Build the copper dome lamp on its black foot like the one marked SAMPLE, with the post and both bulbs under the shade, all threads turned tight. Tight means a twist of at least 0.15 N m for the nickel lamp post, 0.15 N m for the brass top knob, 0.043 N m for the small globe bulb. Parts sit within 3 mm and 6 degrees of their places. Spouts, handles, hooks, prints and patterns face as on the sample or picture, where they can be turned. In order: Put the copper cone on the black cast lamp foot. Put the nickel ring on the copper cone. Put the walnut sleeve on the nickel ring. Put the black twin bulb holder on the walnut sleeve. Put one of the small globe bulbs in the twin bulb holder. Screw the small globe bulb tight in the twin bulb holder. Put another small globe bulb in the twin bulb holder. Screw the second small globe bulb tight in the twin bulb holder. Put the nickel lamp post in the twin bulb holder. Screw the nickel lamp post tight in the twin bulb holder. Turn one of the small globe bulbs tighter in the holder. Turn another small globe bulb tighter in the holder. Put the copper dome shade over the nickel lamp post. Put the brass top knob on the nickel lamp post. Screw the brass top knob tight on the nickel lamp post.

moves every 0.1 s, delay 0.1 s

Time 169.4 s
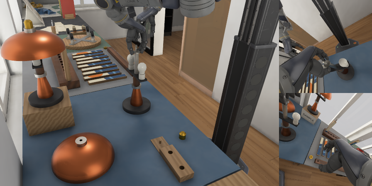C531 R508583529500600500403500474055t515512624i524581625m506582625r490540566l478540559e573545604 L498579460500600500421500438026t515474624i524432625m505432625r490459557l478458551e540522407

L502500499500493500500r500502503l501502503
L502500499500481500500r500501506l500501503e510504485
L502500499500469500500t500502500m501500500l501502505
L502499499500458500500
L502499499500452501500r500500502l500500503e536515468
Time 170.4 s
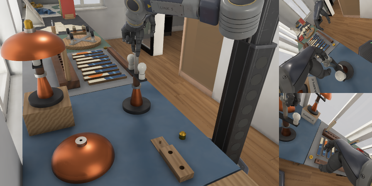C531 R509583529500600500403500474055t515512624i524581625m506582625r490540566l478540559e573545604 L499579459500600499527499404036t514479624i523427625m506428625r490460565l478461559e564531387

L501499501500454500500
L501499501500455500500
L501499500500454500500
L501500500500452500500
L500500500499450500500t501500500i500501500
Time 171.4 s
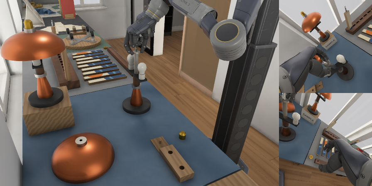C531 R508583529500600500403500474055t515512624i524581625m506582625r490540566l478540559e573545604 L499579460499600501595500532027t515475624i523432625m506432625r490460566l478461559e565552405

Lt500499500i500501500m500501500
Lt500492498i499504498m500504498r500500499l501500499
L502501500500509500500t501488497i499507498m500507498r500500497l501500497e503495491
L501501500500523500500
L501500499500536500500t501489497i499508498r500500497l501500497
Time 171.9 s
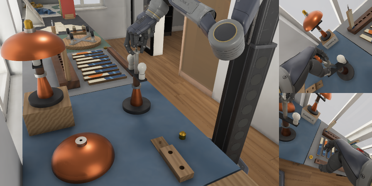C531 R508583529500600500403500474055t515512624i524581625m506582625r490540566l478540559e573545604 L499579460499600500596501529024t515472624i524434625m506434625r490460565l479461558e565551404

L502500499500545499500t501487497i499508498m500507498r500500497e518482467
L502500499500549500500t501485496i499509497m500507497r500500497l500500498
L502501499500549500500t501483495i499511497m500509497r500500497l500500498
L502501499500547499500r500500497l500500498
L502500499500546499500l500499498
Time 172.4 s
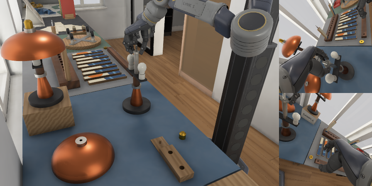C531 R508583529500600500403500474055t515512624i524581625m506582625r490540566l478540559e573546604 L499579460500600499587500451022t516472624i524434625m506435625r491460560l479461554e572540388

L502500499501546500500r500499498l500499498
L501500499501547500500
L502500499500549500500
L502500500500551500500r499499499l500499499
L501500500499552499500e458484526
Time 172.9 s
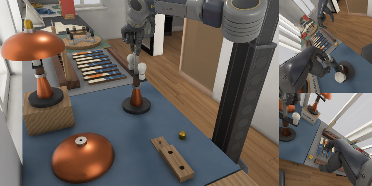C531 R508583529500600500403500474055t515512624i524581625m506582625r490540566l478540559e573546604 L498579460499600500527500404022t515471624i525434625m506434625r491460557l479460552e563532388

L502500499499553499500
L502500499500552500500r500498499
L502500499500545500500e467482533
L502500499499535500500
L502500499499520500500
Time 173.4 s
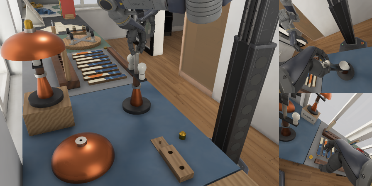C531 R508583529500600500403500474055t515512624i524581625m506582625r490540566l478540559e573546604 L498579460500600501432500427022t515472624i524435625m506435625r490457556l478459551e542523404

L502500499500507500500
hold
hold
L501500499500497500500t502487497i498507498m500506498
L501500499500495501500t501496499i499502499m500502499
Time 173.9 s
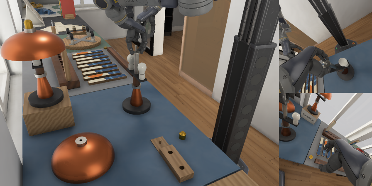C531 R508583529500600500403500474055t515512624i524581625m506582625r490540566l478540559e573545604 L498579460500600500419500441022t515472624i524435625m506435625r490457556l478459551e539521408

L502500499500495501500t500501500i500499500m500499500
L502500499500493500500t500502500i501498500m500498500
L501500499500484500500t500503500i500497500m500497500
L501500499500472500500t500504500i500496500m500496500
L502499499500461500500i500495500m500495500r500502504l500500503e527512472
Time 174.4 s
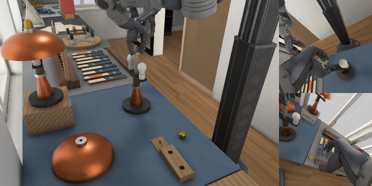C531 R508583529500600500403500474055t515512624i524581625m506582625r490540566l478540559e573545604 L499579460500600500430500429028t514475624i525432625m506432625r490457556l478459551e542523405

L502499499500454501500i500497500r500501504l500501503
L502499499500452501500t501501500r500502507l501502506e537514470
L502499500501451500500l500501503
L502499500501451500500r500500503l500500503e534509479
L501499501501452500500r500500502l500500502
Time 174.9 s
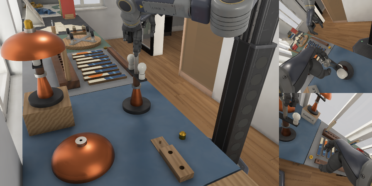C531 R509583529500600500403500474055t515512624i524581625m506582625r490540566l478540559e573546604 L499579459500600499505499400036t515478624i524428625m506427626r490460563l479460556e560531390

L502500501501454500500r500500502e527518495
L502500501500455500500l500500501
L501499500500454500500r500500501l500500501e513522508
L501499500500453500500
L500499500500452500500
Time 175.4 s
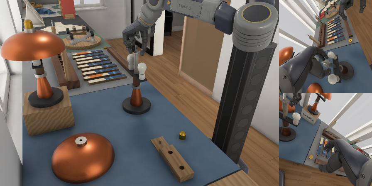C531 R508583529500600500403500474055t515512624i524581625m506582625r490540566l478540559e573545604 L499579460500600500580500440036t515479624i524428625m506427626r490460565l478460559e572539387

L500500500500451500500i499501500m500501500l501501501
L500500500499455500500t500496500i499505500m500505500
L501500500499461500500m500505500
L501500500499473500500t500496500i500505500m500505500e483505520
L501501499499486500500t500497500i500505500m500506500
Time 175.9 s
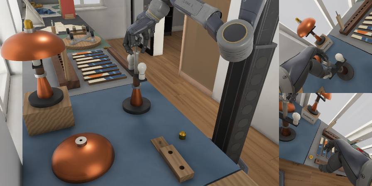C531 R508583529500600500403500474055t515512624i524581625m506582625r490540566l478540559e573545604 L499579460499600501598500519029t515476624i523432625m506431626r490460566l479461560e568551402

L501501499499494500500t500497500i500499500m500501500
L502500499500497499500t500499500i500501500m500501499
L502500499500498499500t500495499i500503499m500503498r500500499l500500499
L502500499500498500500t500491498i499507498m500506498r500500497l500500497
L502500500499500500500t501490497i499507498l501500497
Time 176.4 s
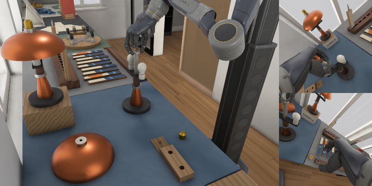C531 R508583529500600500403500474055t515512624i524581625m506582625r490540566l478540559e573545604 L499579460500600501594500533026t515474624i524433626m506433626r490460566l479461560e565552405

L502500500499503500500i499507498m500506498r500500497
L502500499500512500500t501490498r500500497l501499497
L502500499501524500500
L502500500500536500500r500500497l500500498e517488472
L502500500500545500500r500500497l500500498
